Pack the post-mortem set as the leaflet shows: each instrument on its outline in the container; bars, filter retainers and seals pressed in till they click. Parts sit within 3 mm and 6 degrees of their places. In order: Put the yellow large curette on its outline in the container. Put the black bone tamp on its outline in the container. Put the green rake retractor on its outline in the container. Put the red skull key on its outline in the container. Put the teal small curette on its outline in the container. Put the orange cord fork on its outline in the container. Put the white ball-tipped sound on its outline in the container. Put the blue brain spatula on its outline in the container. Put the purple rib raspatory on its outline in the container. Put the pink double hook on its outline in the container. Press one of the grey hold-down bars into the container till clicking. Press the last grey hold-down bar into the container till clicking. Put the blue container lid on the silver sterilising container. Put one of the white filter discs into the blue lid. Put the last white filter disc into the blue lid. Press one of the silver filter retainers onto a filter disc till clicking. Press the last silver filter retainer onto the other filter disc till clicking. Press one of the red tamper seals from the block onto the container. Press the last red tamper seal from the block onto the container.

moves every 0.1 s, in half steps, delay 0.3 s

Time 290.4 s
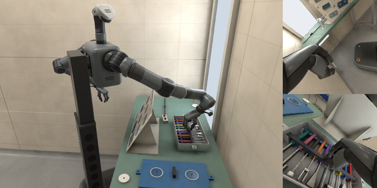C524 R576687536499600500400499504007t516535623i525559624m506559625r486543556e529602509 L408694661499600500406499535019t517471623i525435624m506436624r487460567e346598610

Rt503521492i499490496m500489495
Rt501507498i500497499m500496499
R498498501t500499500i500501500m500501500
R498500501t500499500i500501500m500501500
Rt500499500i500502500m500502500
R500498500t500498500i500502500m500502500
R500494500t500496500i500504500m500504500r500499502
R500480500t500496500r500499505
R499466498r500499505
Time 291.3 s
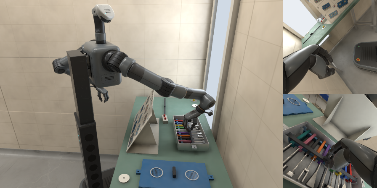C524 R576687536499600500400499505012t516533624i525561624m506561625r486543556e529602509 L408694661499600500406499535019t517471623i525435624m506436624r487460567e346598610

R499456498i500501500r500499505
R499454498r500499505e506474472
R500464500r500499504
R500478500r500499503
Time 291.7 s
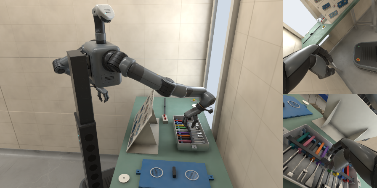C524 R576681536500600500400500505019t516529624i525564624m506564625r487542562e529599504 L408694661499600500406499535019t517471623i525435624m506436624r487460567e346599610

R501490502
hold
hold
hold
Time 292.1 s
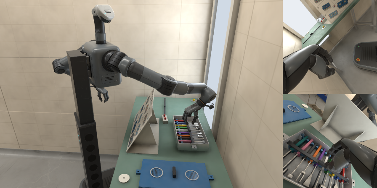C524 R576675536500600499400500505019t516529624i525564624m506564625r487540566e530596501 L408694661499600500406499535019t517471623i525435624m506436624r487460567e346599610

Re503494501
Re510476502
Re513466504
Re514462506
Re514464511
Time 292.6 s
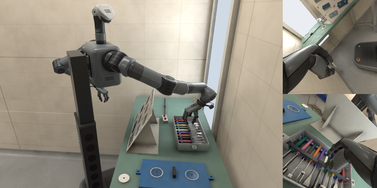C524 R576675536499600500400499505019t516529624i525564624m506564625r487540566e531594501 L408694661499600500406499535019t517471623i525435624m506436624r487460567e346599610

Re514464513
R499498498e511466512
Re510466515
Re510466520
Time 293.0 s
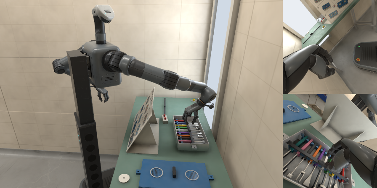C524 R576675536500600500400500505019t516529624i525564624m506564625r487540566e534586503 L408694661499600500406499535019t517471623i525435624m506436624r487460567e346599610

hold
R500500500
hold
hold
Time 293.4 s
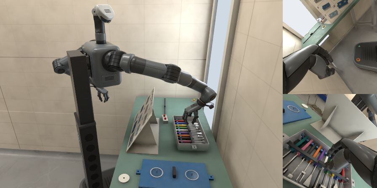C524 R576675536500600500400500505019t516529624i525564624m506564625r487540566e536580507 L408694661499600500406499535019t517471623i525435624m506436624r487460567e346599610

Ri500502500
Rt500493501i501510502m500496497
Rt500479502i502524503m500482480
Rt500466500i503531501m500481464
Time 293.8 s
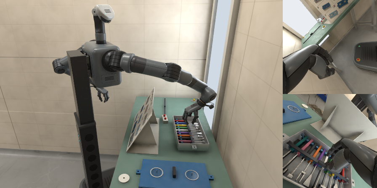C524 R576675536500600500400500505019t516529624i525564624m506564625r487540566e536580507 L408694661499600500406499535019t517471623i525435624m506436624r487460567e346599610

Rt501466497i503529497m500486462
Rm500497475
Rm500499489
Rm500499494
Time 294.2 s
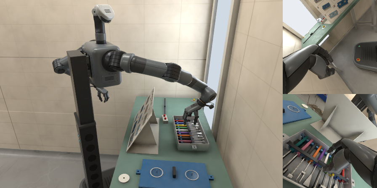C524 R576675536500600500400500505050t516503625i528593627m506545596r487540566e536580507 L408694661499600500406499535019t517471623i525435624m506436624r487460567e346599610

Rm500500495
hold
R498500501t500507502i500499501
R494502519500502500500t499513502i499493501
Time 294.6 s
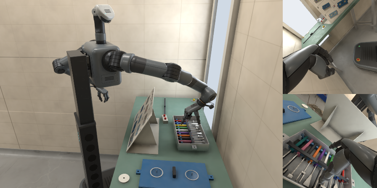C524 R576675536500600500400500505070t517488622i529605624m506543578r487540566e536580507 L408694661499600500406499535019t517471623i525435624m506436624r487460567e346599610

R490504541498508501500t500516501i499489501e503500519
R481506568496520500500t500512500i499487500e504496525
R476506589495532498500t500508500i499488500e507504526
R474506601494544501500i500495500e503506528
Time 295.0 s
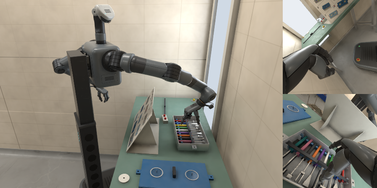C524 R575676540499600499400499507054t517499624i528597625m506544575r487540566e536580508 L408694661499600501406499535019t517471623i525435624m506436624r487460567e346599610

R472508602494552501500t500504500e505508527
R475508599492556502500t500509499i499494500m500500499r500500499e501502524
R475510596492558502500t500499500i500499500m500501500r500500501e503506523
R477510595493558504500t500508500i499489500m500500499r500500499e500500522
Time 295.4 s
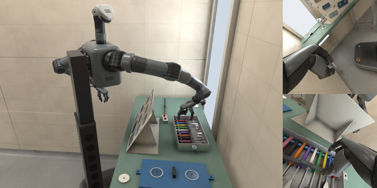C524 R570677558498600495405500533042t517507624i527587625m506544575r487540566e537581514 L407694661499600500406499535019t517471623i525435624m506436624r487460567e346599610

R476510593494558505500t500496500i500501500m500500501r500500501
R478508592496558505500
R477510591496560505500
R478510588496558505500e502492530
